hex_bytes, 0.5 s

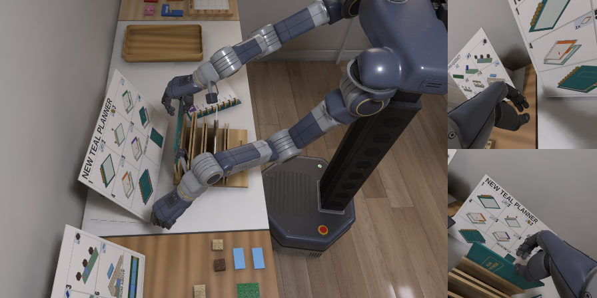R -107 823 710, -13 99 1, -99 -13 3, 14, tips 15 32 124, 24 62 126, 7 62 125, -10 40 66, -22 39 59. L -126 980 427, -5 100 -3, 86 6 50, 8, tips 15 -36 125, 23 -58 126, 6 -58 125, -10 -40 66, -22 -39 59. Base. Camera 1075, 4 82 57, 100 -4 0

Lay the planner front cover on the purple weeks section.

8127FE87B7F67F77E7D9D800800800800800800800800800800800800800800800800800800800800800EB4800800800800800800800800800800800800800800800800800800
